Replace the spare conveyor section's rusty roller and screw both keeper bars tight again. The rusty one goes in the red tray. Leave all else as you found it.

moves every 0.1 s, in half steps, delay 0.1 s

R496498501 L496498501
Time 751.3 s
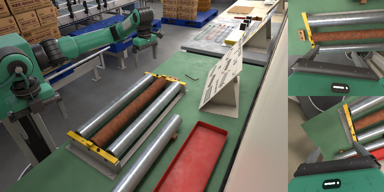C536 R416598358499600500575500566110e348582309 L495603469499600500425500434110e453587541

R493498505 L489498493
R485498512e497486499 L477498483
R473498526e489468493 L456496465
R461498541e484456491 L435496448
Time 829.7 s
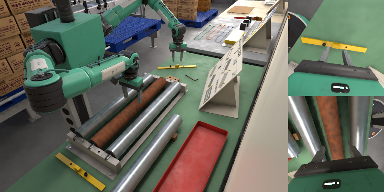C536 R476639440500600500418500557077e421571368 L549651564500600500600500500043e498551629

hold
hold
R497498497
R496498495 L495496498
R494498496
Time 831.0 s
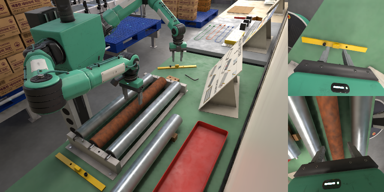C536 R477641439500600500418500557077e421572367 L549651564500600500600500500043e498551629

R500552500
R498542501
R496524501
R497508499
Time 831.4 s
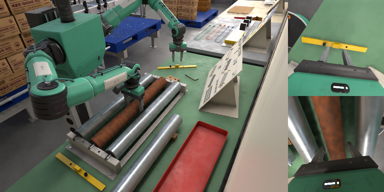C536 R477652439500600500418500558077e422578368 L549651564500600500600500500043e498551629

hold
hold
R498498501500500500460
R498498501500500500460
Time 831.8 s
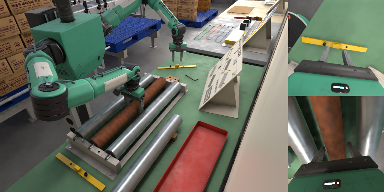C536 R477653439500600500418500558075e422579367 L549651564500600500600500500043e498551629

R497498499500500500460
R497498499500500500490e503494503
R497498499500500500490
R497488499500500500490
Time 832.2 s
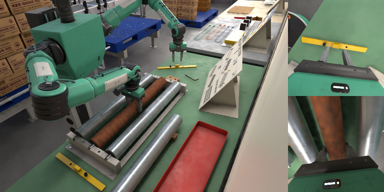C536 R477653439500600500418500558060e422578368 L549651564500600500600500500043e498551629

R497474499
R498452501
R499434503
R497418503
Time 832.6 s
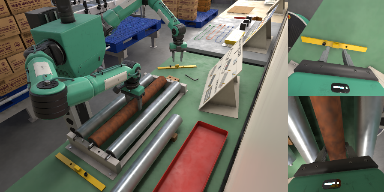C536 R477648439499600500419499558060e422576368 L549651564500600500600500500043e498552629

R497420499
R501428496e491468499
R502434489e492472501
R510440473499500498500e483476495
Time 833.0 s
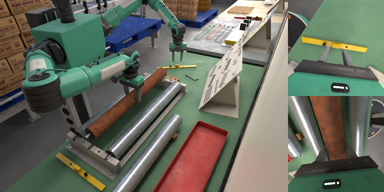C536 R477635439499600500418499558060e420570367 L549651564500600500600500500043e498551629

R517452452e476484491
R526468429e470496487
R533484412e467504484
R535494405e472508486
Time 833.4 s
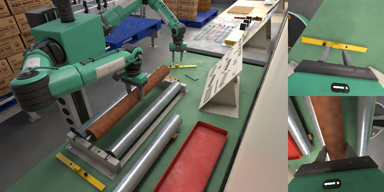C536 R482628427500600500418500557060e415567365 L549651564500600500600500500043e498551629

R535496405e477508489
R535494407e485508493
R535494407e490506495
R537492407e497504499
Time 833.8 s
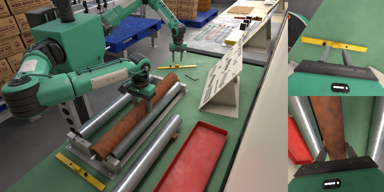C536 R490629407500600500418500557060e409570362 L549651564500600500600500500043e498551629

R537494407e503502501
R537494407e510506503
R535492407e517506505
R536492409e522504507
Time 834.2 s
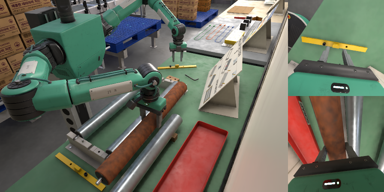C536 R498631387500600501418499557060e408571362 L549651564500600500600500500043e498551629

R536492409e527504510
R538494408e534504513
R538492408498500501500e540504518
R535492407e545510520
